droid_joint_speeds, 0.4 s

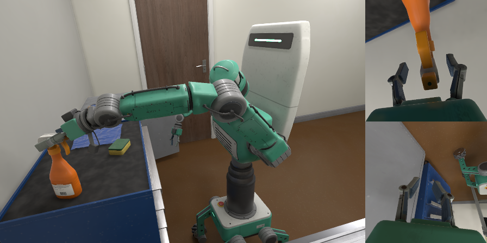R joints 81 111 65 111 -68 -37 -62, 281 -588 593, 37 34 -87, -67 75 0, 31. L joints 143 14 18 60 5 -21 -28, 786 269 1165, 88 -28 -37, 30 95 0, 83. Torso joints 115. Base. Camera 516 936 1439, -19 -90 -39, -97 24 -8

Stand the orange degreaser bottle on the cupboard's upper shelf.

[0.00, 0.00, 0.00, 0.00, 0.00, 0.00, 0.00, 0.73, 0.00, 0.00, 0.00, -0.01, 0.00, -0.01, 0.00, 0.63, 0.000, 0.000, 0.000, 0.000]
